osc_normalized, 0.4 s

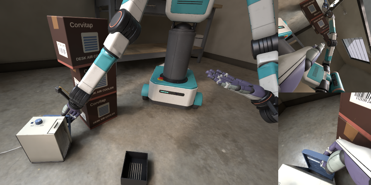R 513 -520 120, 48 -51 -72, -88 -31 -37, 1, tips 15 40 120, 21 55 121, 3 59 122, -12 53 119, -27 56 107. L 420 187 456, 4 -35 93, 33 89 32, 27, tips 56 -104 74, 27 -141 92, 5 -150 97, -17 -142 92, -40 -121 80. Camera 919 -44 575, -85 -19 -49, -24 97 5

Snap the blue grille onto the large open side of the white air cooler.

[0.028, -0.012, -0.011, -0.006, 0.006, 0.113, 1.00, 0.000, 0.000, 0.000, 0.000, 0.000, 0.000, 0.000, 0.000, 0.000, 0.000, 0.000, 0.000, 0.000, 0.000, 0.000, 0.000, 0.000, 0.000, 0.000, 0.000, 0.000, 0.43, 0.000, 0.000, 0.000, 0.000, 0.000, 0.000, 0.000, 0.000, 0.000, 0.000, 0.000, 0.000, 0.000, 0.000, 0.000]
